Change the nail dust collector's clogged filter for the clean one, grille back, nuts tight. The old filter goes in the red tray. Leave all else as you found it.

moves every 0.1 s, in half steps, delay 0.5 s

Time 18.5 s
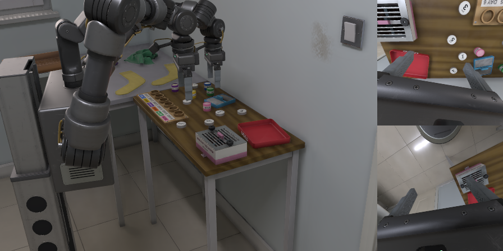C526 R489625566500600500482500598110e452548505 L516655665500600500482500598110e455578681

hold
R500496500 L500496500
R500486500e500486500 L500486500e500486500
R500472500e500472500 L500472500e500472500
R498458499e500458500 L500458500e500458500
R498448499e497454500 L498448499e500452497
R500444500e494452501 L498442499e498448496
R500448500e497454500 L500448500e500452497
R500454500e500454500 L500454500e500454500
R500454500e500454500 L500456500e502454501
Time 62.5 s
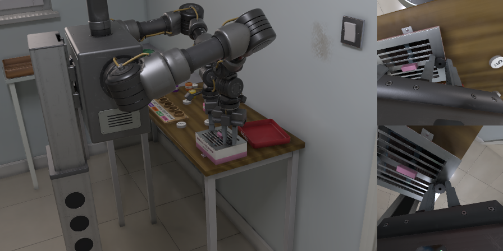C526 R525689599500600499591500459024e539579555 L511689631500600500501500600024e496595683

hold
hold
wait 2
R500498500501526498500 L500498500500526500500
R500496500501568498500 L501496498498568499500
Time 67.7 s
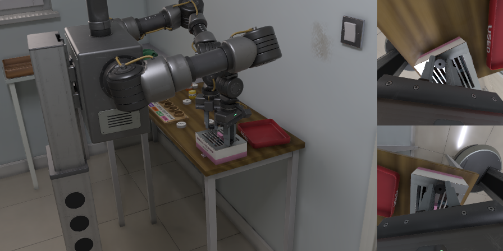C526 R526689599500600500445500417023e543588550 L511689631500600500598500482024e496588681

R500498500502382501500 L501498498500382500500
R500500500500390500500 L503498500498388499500
R500500500500426500500 L503500500501426498500
R500500500500466500500 L503500500500466500500
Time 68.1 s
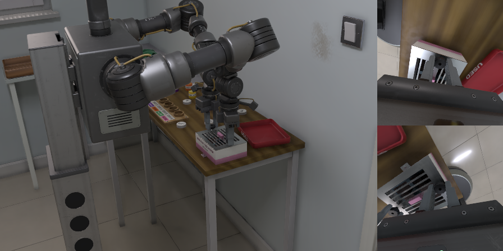C526 R525689599500600500521500402023e542583552 L511689631500600500581500558024e496591682

Le501492498
hold
L503500500500502497500
hold
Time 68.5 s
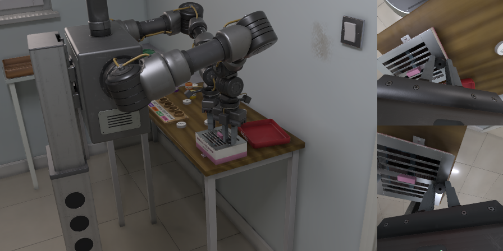C526 R526688599500600500584500445023e540579554 L511688631499600500517500599024e496594684

hold
hold
R501494498 L503496500
R500488500 L503490500
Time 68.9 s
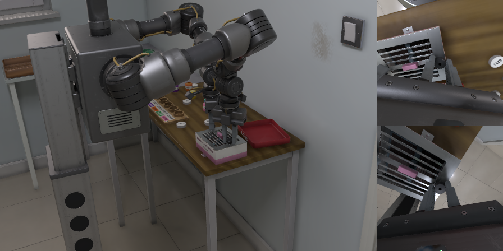C526 R526688599500600500591500458023e540579554 L511688631499600500502500600024e496594683

R500482500 L503482500
R497480498500502500500 L500476503
R481484496500510500500e495480496 L491482518500510500500
R459492492500520500500 L481492539500524500500
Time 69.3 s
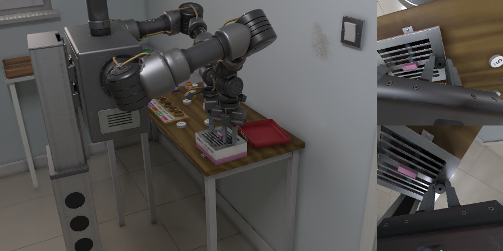C526 R525688599500600500591500458023e540579554 L511688631500600500502500600024e496594683

R438498486500544500500 L473500557500548500500
R426500485500566500500 L468500571500570500500
R421504482500580500500 L464502575502584501500
R429510482500578500500e493516527 L465506574502586501500e454492563
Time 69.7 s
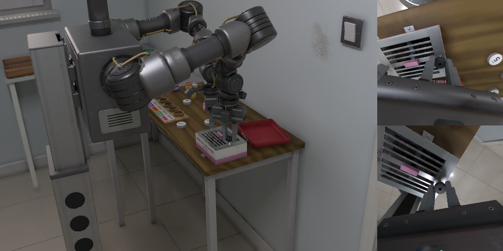C526 R525685599500600500590500457023e539576553 L511685631500600500503500600024e495592684

R444520486499560502500e494520528 L468518566500586500500e455502554
R460532490499538502500 L474534555500586500500e465516544
R479548495499518502500 L481554539500588500500e479536529
R494556498 L491566523500584500500e492542514
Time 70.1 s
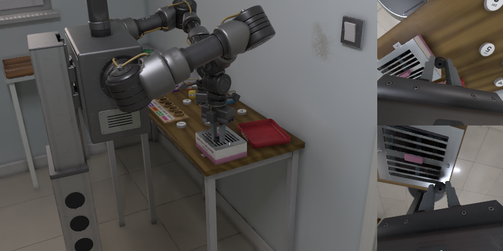C526 R513685596500600500572500430023e538576555 L506685642500600500537500593024e489591693

R500562500 L496566509502564501500e502546504
R500560500 L499558502501540498500e508542496
R498550499 L500544500501520498500
R500534500 L500530500
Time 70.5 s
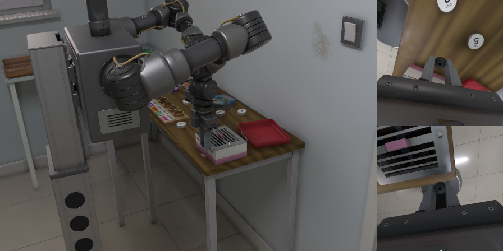C526 R503689594500600500542500409023e537580560 L500689655500600500582500557024e481591704

R500520500 L500520500
R500512500 L501512498
R500506500 L501506498
hold
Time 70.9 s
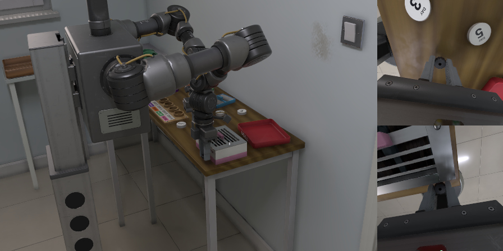C526 R503701593499600500541500409023e538591562 L499701657500600500598500522024e481600705

L498502499
hold
hold
R500500500
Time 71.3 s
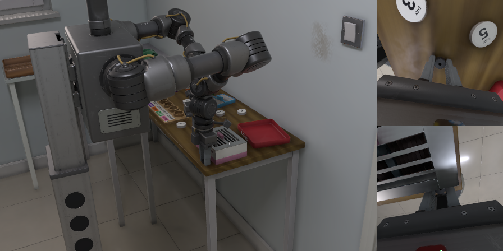C526 R503705593499600500541500409023e538596563 L499705657500600500598500520024e481604705

hold
hold
hold
R500500500500500500511
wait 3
R500498500
R500490500
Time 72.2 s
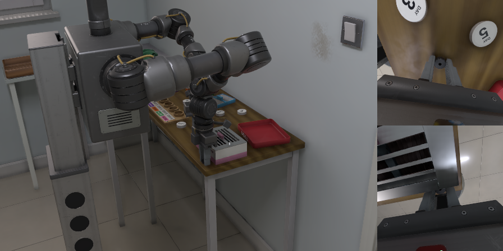C526 R503705594500600500541500409023e538596563 L499705657500600500598500520024e481604705

R500482500
R500470500
R500462500
R500456500
R501456498
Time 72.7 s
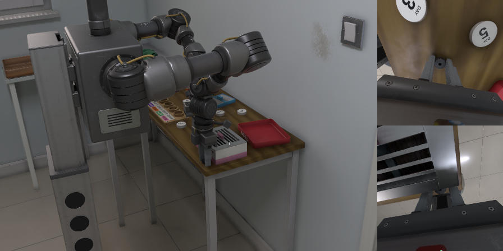C526 R503705594499600500541500409034e538596563 L499705657500600500598500520024e481604705

R501456498
R502456501500504500500
R504458508500514500500
R509464514500534500500
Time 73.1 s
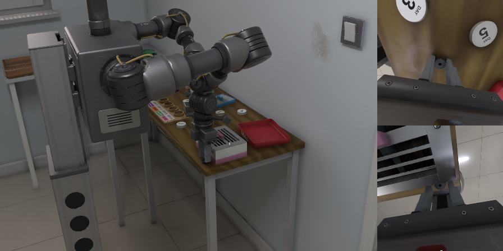C526 R502700594500600500541500409034e538591562 L499705657500600500598500520024e481604705

R520472527500564500500e497478498
R529480539500588500500e495488504
R536488549500598500500e497502508
R539494551500602500500e497512510
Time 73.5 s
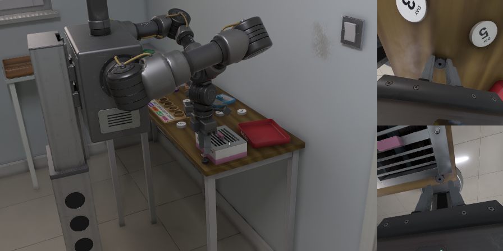C526 R503691593500600500541500409034e538584560 L499705657500600500598499520024e481604705

R539498554500602500500e496518515
R537500550500602500500e496522515
R532500544500600500500e498524513
R527500535500590500500e497518510
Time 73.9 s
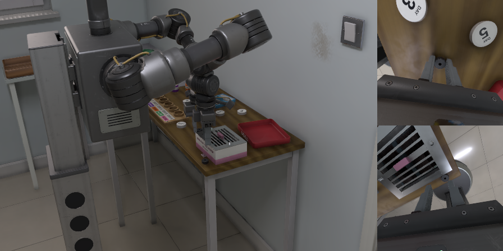C526 R506685598500600500504500400034e537579560 L499705657500600500598500520024e481604705

R521502528500566500500
R515500521500540500500
hold
R502500504
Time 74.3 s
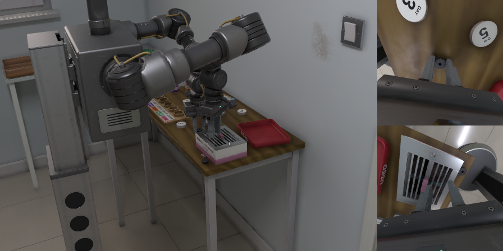C526 R513684608500600500440500420034e537582562 L499705657500600500598500520024e481604705

R502500501501500498500
hold
R500500500500500500500
hold
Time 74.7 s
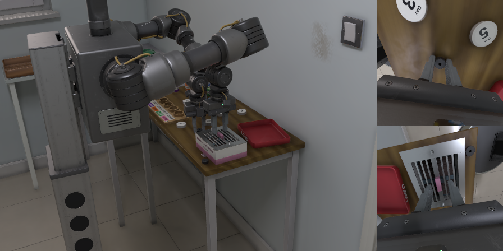C526 R518684614499600500410499457034e536585564 L499705657500600500598500520024e481604705

hold
R500508500
R500520500
R500526500
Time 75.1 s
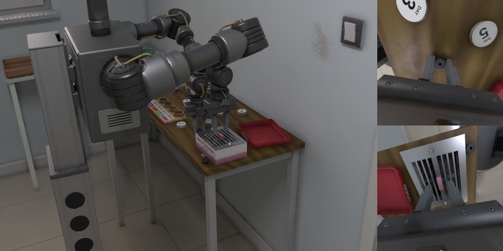C526 R518684615500600500409500459034e536585564 L499705657500600500598500520024e481604705

R500524500
R500516500
R500510500
R500506500
hold
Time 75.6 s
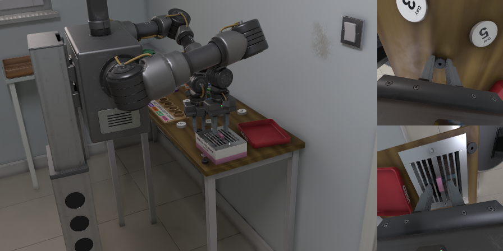C526 R518687615500600500409500459034e536587564 L499705657500600500598500520024e481604705

hold
hold
L500500500
hold
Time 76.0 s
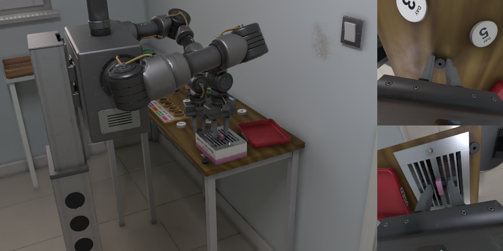C526 R518690615500600500409500459034e536590565 L499705657500600500598500520024e481604705

hold
hold
R500500500500500500473 L500500500500500500510
L500500500500500500506
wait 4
L500498500
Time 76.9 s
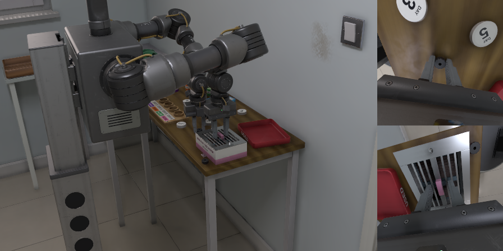C526 R518690615500600500409500459034e536590565 L499705657500600500598500520028e481604705

R500494500 L500492500
R500488500 L500484500
R500482500 L498472499
R498478499 L498460499500502500500
R500472500 L501444498500510500500
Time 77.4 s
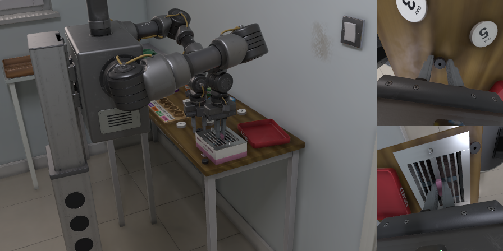C526 R518690615500600500409500459010e536590565 L499705657500600500598500520030e481604705

R502468494 L506430489500524500500
R514476468 L515428469500550500500
R528486436 L524438443500572500500e535444449
R543494408 L538462416502584501500
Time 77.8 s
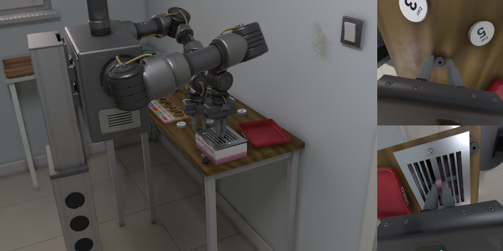C526 R518688615500600500409500459010e536589565 L499702657500600500598500520030e481602705

R548498391e537486400 L546482397502588501500
R550500385e533488392 L549496390500588500500
R548498389e525490392 L549500394500586500500
R547498393e521494388 L545500399500586500500
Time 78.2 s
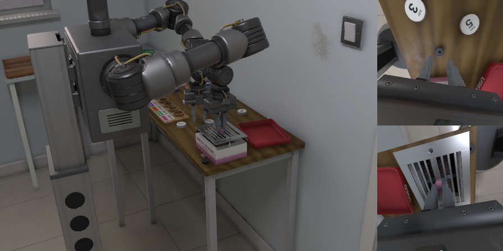C526 R519683613500600500409500459010e537585562 L500690655501600500600499504030e481592704

R544498401e512494400 L542500407500582500500
R536500417 L533504425498562499500
R527500440 L525506446498538499500
R513500470 L512506474498516499500
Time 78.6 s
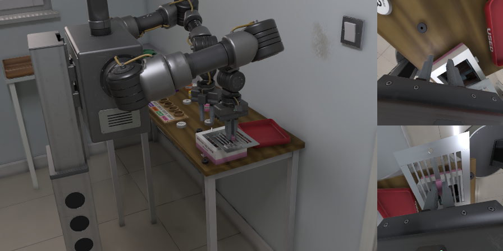C526 R528683594500600500409500459010e544582544 L508685636500600501586500449030e492587688

R504498491 L504502491
hold
L499500502500500500500
hold
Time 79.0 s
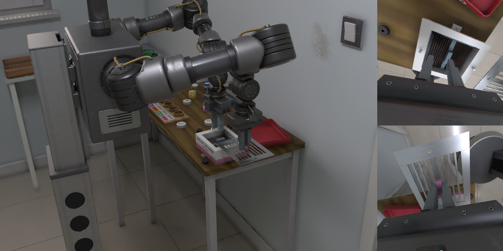C526 R537683574500600500409500459010e548581523 L517685618500600501548501412030e501586669

L500500500
L498512499
L498530499
L497540500
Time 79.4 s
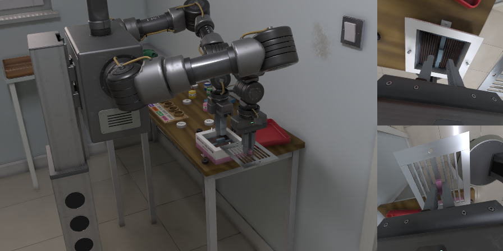C526 R538683570500600500409500459010e548581519 L518686615500600500541500409030e502587665

L500540500
L500530500500500500500
L497522500
L499512502
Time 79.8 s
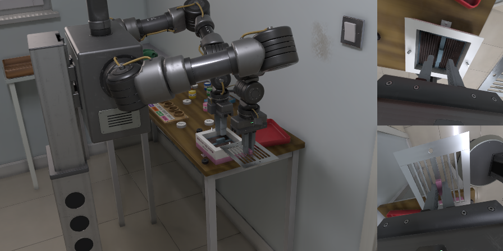C526 R538683570500600500409500459010e548581519 L518687615500600500541500409030e502588665

L500506500
hold
hold
hold
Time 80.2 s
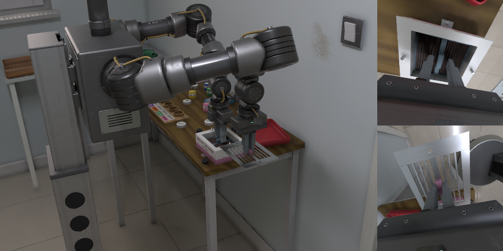C526 R538683570500600500409500459010e548581519 L518694615500600500541500409030e503594665

L500500500500500500478
hold
hold
hold
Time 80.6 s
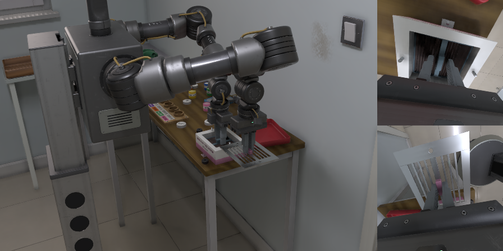C526 R538683570500600500409500459010e548581519 L518696615500600500541500409030e503595665

hold
hold
L500498500500500500497
L500492500
L500486500
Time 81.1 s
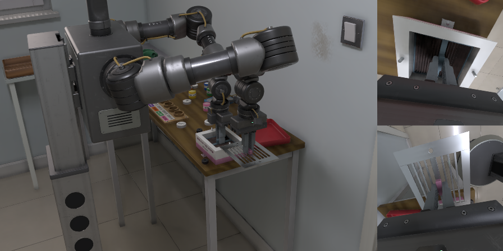C526 R538683570500600500409500459010e548581519 L518696615500600500541500409010e503595664

L498476499
L498470499
L500464500
L500460500e495468506
L500458500e495466504
L498462499e495468504
L498468499e495474504
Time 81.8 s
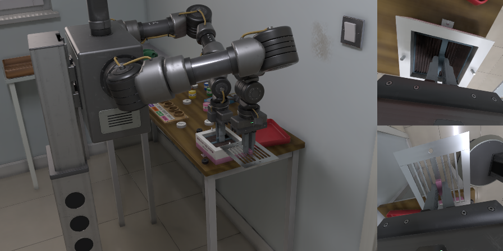C526 R538683570500600500409500459010e548581519 L518693615500600500541500409010e503594665

L500476500e496482502
L500488500e498492499
Le500498500
hold
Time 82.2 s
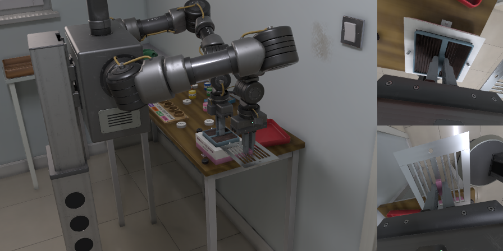C526 R538683570500600500409500459010e548581519 L518686615500600500541500409010e502588665

hold
L502498501500502500500
L513492510500510500500
L530488520500524500500
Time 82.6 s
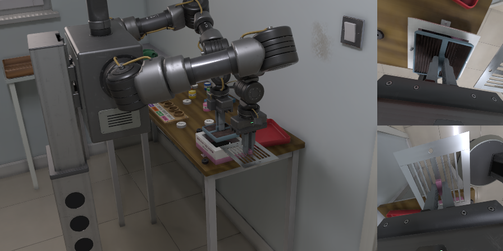C526 R538683570500600500409500459010e548581519 L518682615500600500541500409010e501584666

L554488535500550500500
L572492544500576500500e496480499
L586496552500590500500e498480493
L591498555498594499500e501484486
L594500557498594499500e504490478
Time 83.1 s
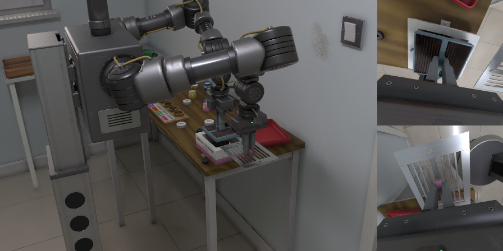C526 R538683570500600500409500459010e548581519 L519682615500600500539500408010e501584666

L594500557498594499500e509504472
L594502557501594498500e513528472
L589510554501596498500e516554475
L574534545501596498500e519576471
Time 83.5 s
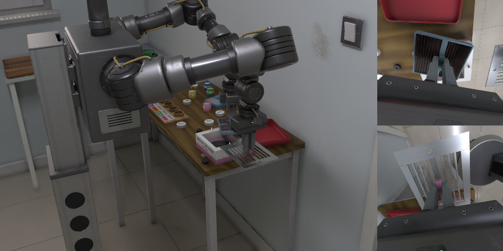C526 R538683570500600500409500459010e548581519 L532680623500600500496500400010e500581666

L555558533500590500500e519586467
L530572520500570500500e513580470
L511572508500544500500e508572479
L502560501501522498500e501558488
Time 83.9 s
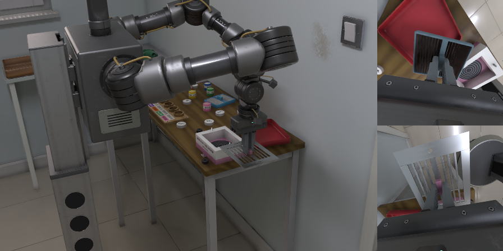C526 R538683570500600500409500459010e548581519 L550680634499600500438499421010e502581662

L498544499e499542494
L498528499e501524496
L498518499e500514497
Le501506498
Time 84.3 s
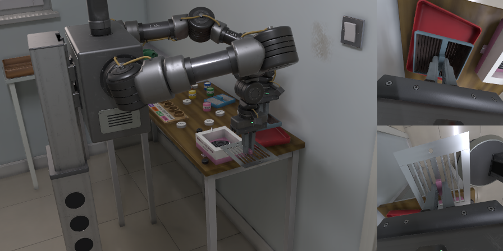C526 R538683570500600500409500459010e548581519 L562689641499600500405499468010e505596655

hold
hold
hold
L500496500
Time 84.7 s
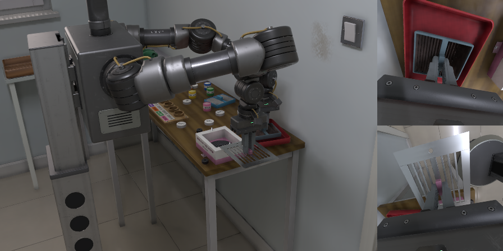C526 R538683570500600500409500459010e548581519 L562699642500600500403500477010e505605653

hold
hold
hold
L498504499500500500522
hold
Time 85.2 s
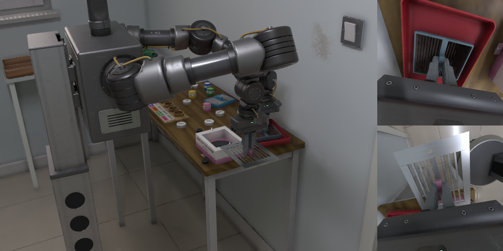C526 R538683570500600500409500459010e548581519 L562700641500600500403500477010e505606653

L500502500
hold
hold
hold
hold
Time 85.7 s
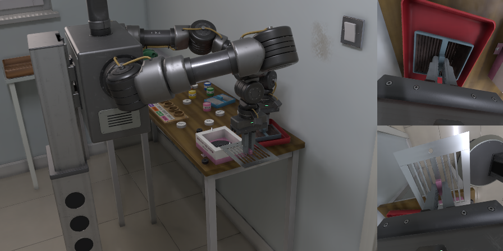C526 R538683570500600500409500459010e548581519 L562700641500600500403500477010e505606653

L497494500
L499488502
L499478502
L499472502
L491474518
L482482544500498500500
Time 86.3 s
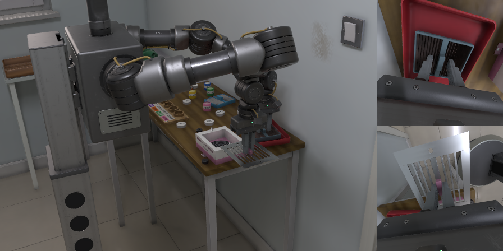C526 R538683570500600500409500459010e548581519 L562700641500600500403500477032e505606653

L471492573499494502500
L465496594497488500500
L461498603500486500500
L459498606500486500500
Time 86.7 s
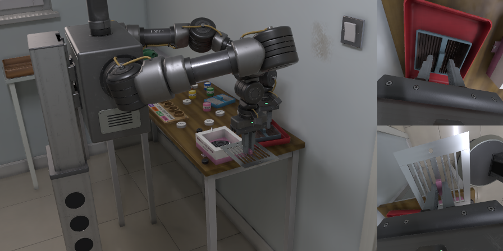C526 R538683570500600500409500459010e548581519 L562697642500600500403500477032e505603654

L457498605500486500500
L459500606500486500500
L459500606500486500500
L459500606500486500500
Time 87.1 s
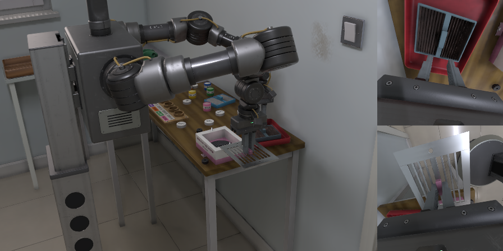C526 R538683570500600500409500459010e548581519 L557694654500600500404500473032e502599668

L457500608500486500500
L459500606500486500500
L457500605502486501500
L457500605502486501500
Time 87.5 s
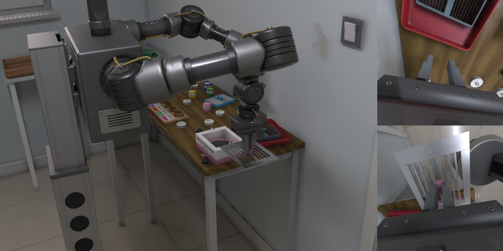C526 R538683570500600500409500459010e548581519 L549694674500600500407500464032e494597686

L459500606500486500500
L460498605500486500500e459512545
L461498600500486500500e464514535
L461500596500486500500e469514529
